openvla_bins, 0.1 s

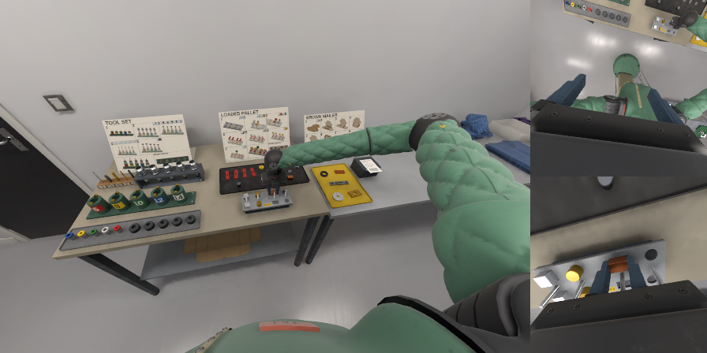R 40 77 884, 0 70 71, 98 -13 13, 29. L -319 -252 65, 0 70 71, 98 -13 12, 110. Base. Head -10 45. Camera 740, 0 -70 -71

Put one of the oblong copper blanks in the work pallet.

128 128 128 128 128 128 93 128 128 128 128 128 128 255 128 128 128 128 128
